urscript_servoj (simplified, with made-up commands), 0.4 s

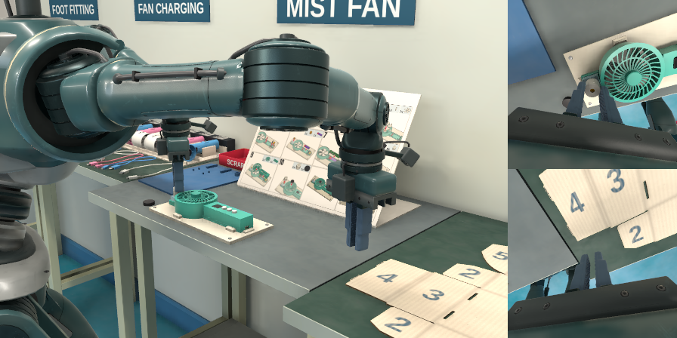R joints 106 64 -118 104 -86 76 -144, 439 -339 98, 0 0 -100, 3 -100 0, 10. L joints 101 54 -119 127 -98 70 56, 349 206 58, 0 0 -100, -28 -96 0, 25. Torso joints 371. Base. Camera -109 -980 452, 47 84 -27, 87 -49 0
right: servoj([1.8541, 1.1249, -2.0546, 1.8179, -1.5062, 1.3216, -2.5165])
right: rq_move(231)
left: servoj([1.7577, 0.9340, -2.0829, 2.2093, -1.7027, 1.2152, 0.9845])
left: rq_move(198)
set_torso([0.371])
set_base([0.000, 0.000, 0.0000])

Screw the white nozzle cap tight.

right: servoj([1.8571, 1.1248, -2.0532, 1.8180, -1.5040, 1.3255, -2.5166])
left: servoj([1.7811, 0.9276, -2.1089, 2.2099, -1.6952, 1.1991, 0.5550])
left: rq_move(212)
set_torso([0.369])
set_base([0.000, 0.000, 0.0002])
